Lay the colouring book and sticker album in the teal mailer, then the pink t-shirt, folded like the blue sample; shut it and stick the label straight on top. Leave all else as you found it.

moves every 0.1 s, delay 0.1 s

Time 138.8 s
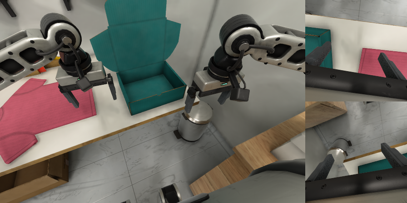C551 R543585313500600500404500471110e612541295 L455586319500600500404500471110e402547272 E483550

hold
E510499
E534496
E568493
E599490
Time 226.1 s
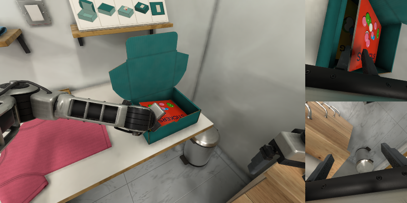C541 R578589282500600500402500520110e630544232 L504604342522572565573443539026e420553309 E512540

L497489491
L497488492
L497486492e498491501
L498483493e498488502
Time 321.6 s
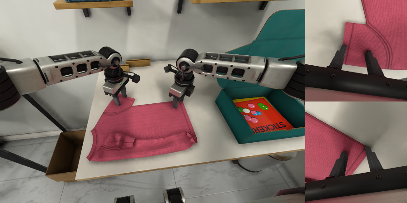C551 R530618342501600500561499579042e590550304 L465618347500600499461499408044e421546293 E492550

R500503500 L500506500
R500504500
R500504500
R500504500499500500500 L500505499
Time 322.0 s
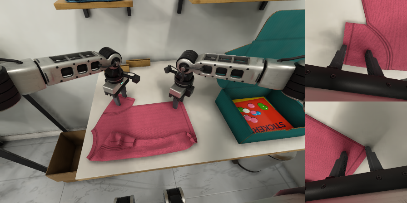C551 R530619342501600500561499579042e590550304 L465619347500600500461500408043e421546293 E492550

hold
R500504500500500500490 L500505499499500500490
R499504499500500500490 L499505498499500500490
R499504497499500500493 L498505496499500500493
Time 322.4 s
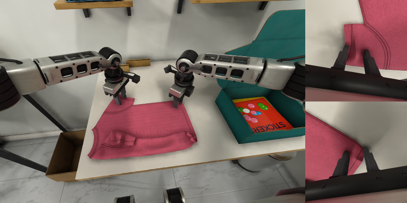C551 R530619342500600500561500579033e590550304 L465618347500600500461500408034e421546293 E492550

R498503496 L497505495
R497503496500500500493 L497505495499500501492
R497504496 L497505495
R497504496499500500493 L497505495499500500493
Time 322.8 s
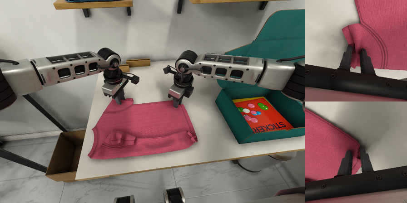C551 R529619341500600500561500579019e590550304 L465618346500600500461500408019e420546292 E492550

R497504495499500500500 L497505494
R498503496500500500496 L497505494499500501495
R498503496 L497505494
R498504496499500500495 L497505495
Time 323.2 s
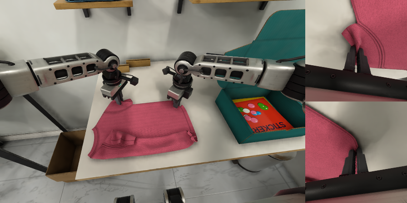C551 R528619340500600500561499579006e589551304 L464618344500600501461501408006e418546292 E492550

R498503496 L498506495
R498503497 L498506496
hold
L498505497
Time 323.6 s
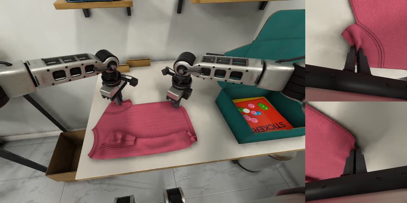C551 R528619339500600500561500579003e589551304 L464618343500600501461501408006e417545291 E492550

R500504499
hold
hold
R500501498500498500500 L499501497499499500500
R500498498501495500500 L499496496500498500500
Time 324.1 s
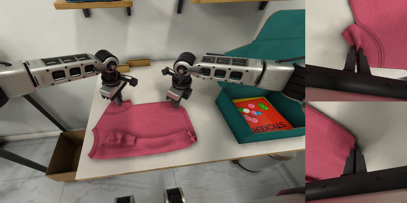C551 R528618339500600500561500579003e589551304 L463618343500600500461500408006e416545291 E492550

R500495498502493501500 L500490495501496501495
R500492498503492501500 L501485494502494501500
R501491497503491501500 L501484492503493501500
R501492497503490501500 L501485491503493501500
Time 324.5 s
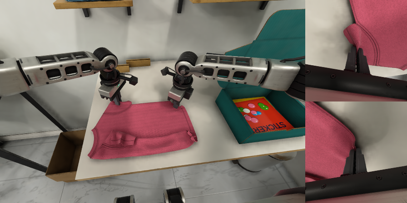C551 R528616337499600503553498585002e591550303 L464614340499600502467502406004e414543290 E492550

R501494497504489501500 L501487491503493501500
R500495497504489501500 L501488491504493501500
R500495497504489501500 L501490491504492501500
R501495497504489500500 L501491491504492500500
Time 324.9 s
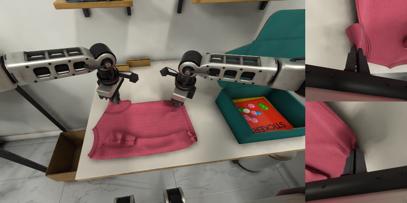C551 R528613336497600508539494592002e594548302 L464608336497600508477507403004e410540288 E492550

R501496497504489500500 L501492491504492500500
R500496497504489500500 L500493491504492500500
R500497497504489500500 L501494490504493501500
R501497497504488500500 L501494491504493501500
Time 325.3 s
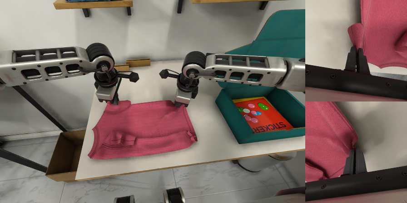C551 R528611335495599513523488597002e597547300 L464605332495599513489513401004e407538287 E492550

R501498496504488499500 L501495491504492500500
R501498496504489499500 L501496491504492499500
R500498497504490499500 L501497491504493500500
R500499497504489499500 L501497491504493500500
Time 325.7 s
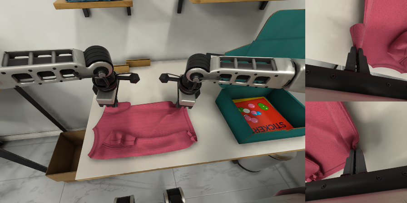C551 R528610333492598519503481598002e600546299 L465602327493598520502520402004e405537286 E492550

R501499497504489499500 L501497491504492500500
R501499497504490499500 L501498491504492499500
R500499497504491499500 L501499492504494499500
R500499497504491499500 L501500493504495500500
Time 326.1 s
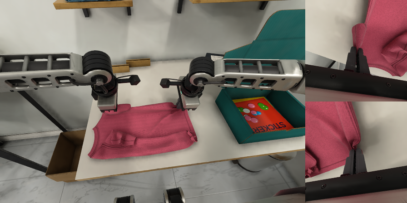C551 R529610332491597523489476596002e602545297 L465601324491597524512525404004e404537285 E492550

R501500498503493499500 L501500494503495500500
R501500499502495500500 L501500495502496500500
hold
hold
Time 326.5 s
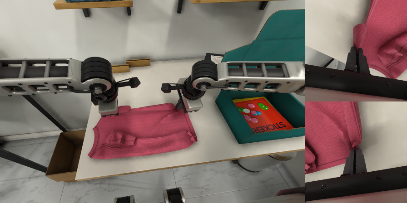C551 R529609331489596527478471593002e603545296 L466601321490595528518530406004e403537285 E492550

hold
hold
R500499499501498499500 L500499499501499500500
R500499498502496499500 L500498497502497500500
R501498498503494499500 L500498495503496499500
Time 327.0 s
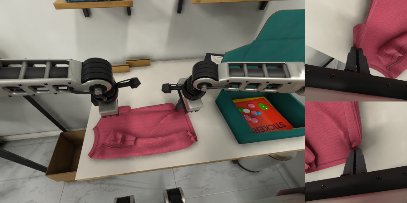C551 R529609330489595528476470592002e604545296 L466601321489595529520531407004e403537285 E492550

R502497498504492498500 L501498493504495499500
R502497497504491498500 L501499492504494499500
R502498496504491498500 L500499492504494499500
R502499497505491498500 L500500492505494499500
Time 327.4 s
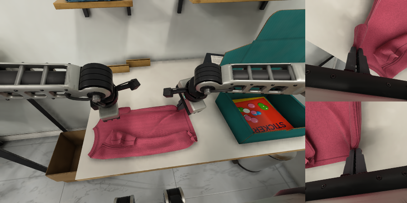C551 R529608329488594531466467588002e605544295 L466600318488594533526535410004e403538284 E492550

R502500497505490498500 L500501492505494499500
R502501496504490498500 L500503492504493499500
R502501496504491498500 L500503492504493498500
R502501496505491497500 L500504491504494498500
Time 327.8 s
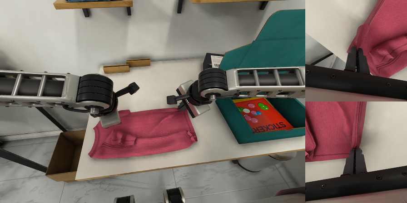C551 R530608328485592536451462578002e608544292 L466600314486591539537541417004e403540284 E492550

R502501496505491497500e504496497 L500505491504494499500e501504501
R502501497505491497500 L500505492504494499500e503505501
R502501497505491497500 L500506492504494499500e502506501
R502503496504492497500 L500508491505494498500
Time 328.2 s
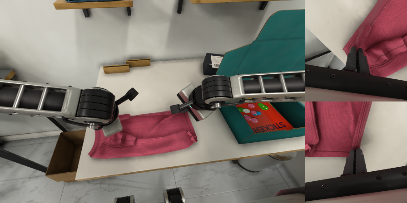C551 R531608326484590540440459569002e609543291 L466602311485589543544545422004e403542284 E492550

R502504497504492498500 L501508492504495498500
R501503498503493498500 L501507494503496499500
R501502498502495498500 L500506496502497499500
R501501499 L500503498502498499500
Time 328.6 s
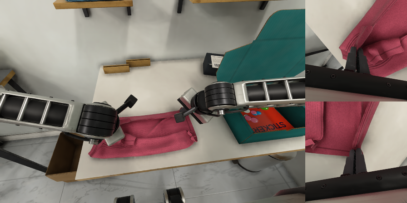C551 R532609325482588543431457559002e611543290 L467605307484587547551548428004e404546284 E492550

hold
hold
hold
hold
R500502499502500500500 L499502500501499500500
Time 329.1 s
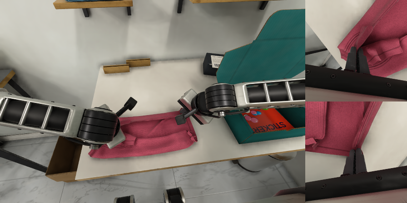C551 R532610325482588544430457557002e611543289 L467606307484586548552549430004e405547284 E492550

R500504499503500500500 L499505499502499500500
R501506498503500500500 L500506498503499500500
R501506497503499500500 L500506498504498500500
R501506497504499499500 L500507498504498500500
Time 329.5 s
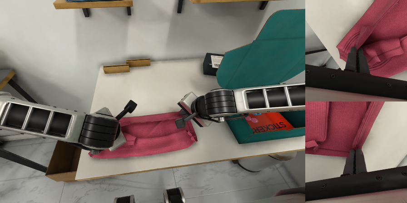C551 R532612324482586547430455555002e611545289 L466608306483584551553551433004e405548284 E492550

R501507498504500499500 L501507498504499499500
R500506498503500500500 L500506498504499499500
R501504498502500500500 L500504498503499500500
R501503499 L500502499
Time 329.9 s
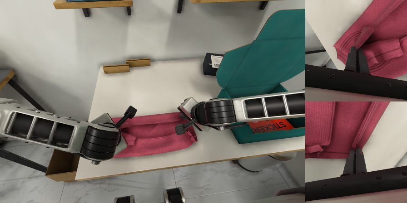C551 R532614323482584551429453552002e611547288 L467611305483581555555555437004e406551283 E492550

L499501500500499500500
R500500500
hold
hold
L500500500
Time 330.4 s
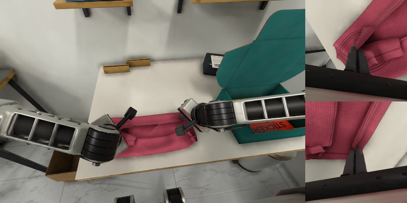C551 R532615323482584551429453552002e611548288 L466611305482581556555555437004e406552283 E492550

hold
R500500500501500500510 L500500500500500500510
R500500500501500500508 L500500500500500500506
R500500500500499500497
hold
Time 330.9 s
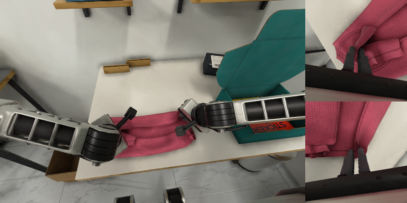C551 R532615323482583552429452552008e611548288 L466611305482581555555555437009e406552283 E492550

R499500500500500500509 L500499500500500500508
R499499500
R500498500500500500507 L499498500500500500507
R500496499 L500496499e501495502
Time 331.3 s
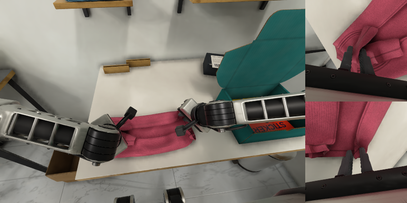C551 R532614323482583552429452552024e611548288 L466611305482581555555555437024e406552283 E492550

R500494497 L501494497e503492504
R501492495 L501492495e504490505
R502490494500500499504 L501490494500500500504e504489505
R501488493497498497500 L503488494497498497500e500491502
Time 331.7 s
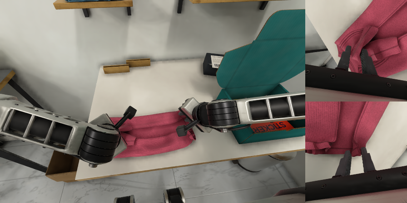C551 R533612321482584552429452552028e612547287 L467608304482581556555555437028e407549285 E492550

R501487493494495495504 L504487496493495494504e495491499
R501487492493492493500 L505487499490493493500e493493498
R501489490493490492504 L507487502489493493504e495493499
R501491489493490493500 L508490504489493493500
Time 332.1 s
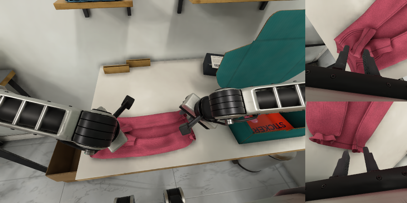C551 R533605317485590542419465547036e612541289 L469602303486589543566540436036e405544285 E492550

R502493489495490493500 L508492505490493493500
R501495491496492495500 L507495504492495495500
R500497494497495497500 L505497503495498497500
R500499497 L503499502497499499500
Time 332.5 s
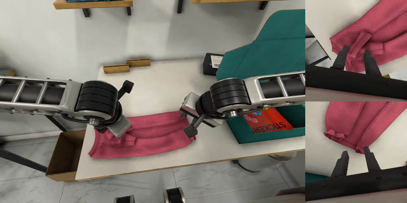C551 R534603313488593534412474539036e611539290 L472599304491595530573527437036e405543285 E492550

R500500499500499499503
hold
hold
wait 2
R500500498500498499500 L502499503499498499500
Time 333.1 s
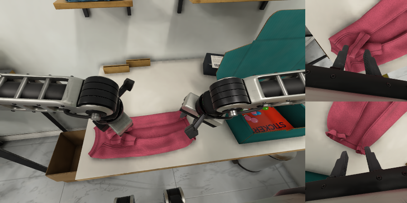C551 R534603313488593534411475538039e611539290 L472599305491595529573526438036e406543285 E492550

R501500495499495497500 L504499506498496498503
R501501493498492496500 L506499509497493498500
R500502492498490495500 L508499512496492497500
R500503492498489494500 L511499513495490496500
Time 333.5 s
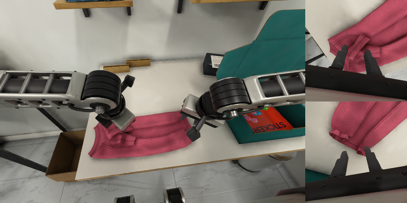C551 R534603310490594531407480530039e610538291 L474599308491596525579522443039e408543287 E492550

R500504492498489494503 L513499514495489496500
R500505492498489494500 L515499514495489496500
R500505492498489494500 L517500513495489496500
R499506492498488495500e494497506 L519500512495488496500
